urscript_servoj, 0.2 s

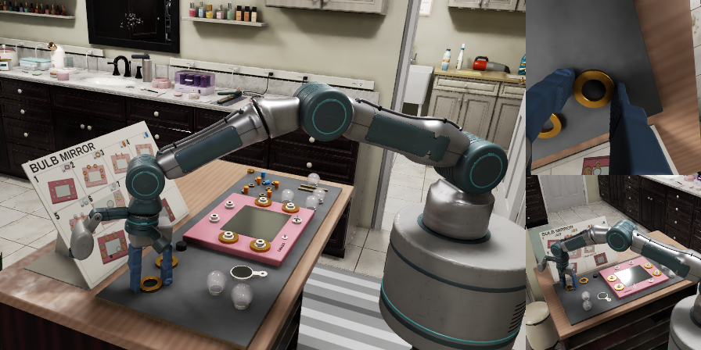R joints -60 67 50 1 58 75, 416 664 25, 3 9 -100, 27 96 9, 50. Torso joints 200. Base. Camera -321 1061 609, 65 -67 -37, -70 -71 6
servoj([-1.0391, 1.1623, 0.8706, 0.0204, 1.0119, 1.3080])
rq_move(113)
set_torso([0.200])
set_base([0.000, 0.000, 0.0000])

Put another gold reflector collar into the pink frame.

servoj([-1.0321, 1.1413, 0.9003, 0.0209, 1.0024, 1.3008])
rq_move(129)
